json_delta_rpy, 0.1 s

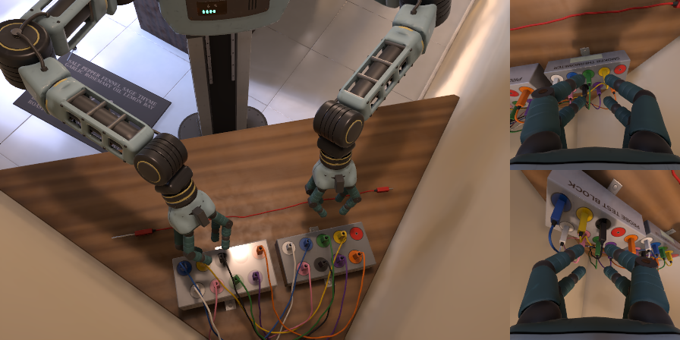R 643 -139 168, 54 24 -81, -51 86 -8, 26, tips 19 -22 131, 19 21 131, -19 21 131, -19 -22 131. L 600 132 149, 37 5 -93, 11 99 10, 25, tips 19 21 131, 19 -21 131, -19 -21 131, -19 21 131. Base. Camera 819 -126 906, -40 13 -91, 22 98 5

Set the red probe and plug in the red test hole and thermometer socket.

{"right": {"position": {"x": -5.9, "y": -6.9, "z": 1.8}, "rotation": {"roll": -2.7, "pitch": 2.1, "yaw": 2.3}}, "left": {"position": {"x": -2.1, "y": 7.5, "z": 3.3}, "rotation": {"roll": 2.4, "pitch": 2.6, "yaw": -2.2}}}
